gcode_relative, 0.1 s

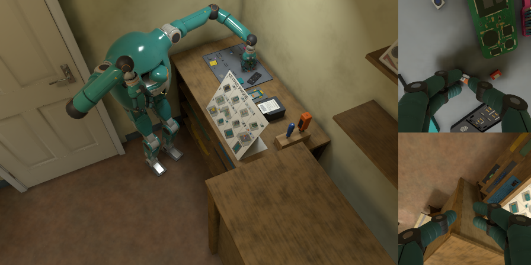R 391 -256 1236, 26 2 -97, -23 97 -4, 22, tips 0 -20 145, 12 19 146, -12 19 147. L 345 616 843, 1 0 -100, 68 74 0, 7, tips 0 13 145, 12 -12 147, -12 -11 146. Base. Camera 1195 -707 2275, -42 40 -82, 73 69 -3

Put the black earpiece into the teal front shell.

T1 G91 G1 X0.0 Y0.0 Z0.0 A0.0 B0.0 C0.0 S22.2
T2 G91 G1 X0.0 Y0.0 Z0.0 A0.0 B0.0 C0.0 S8.3
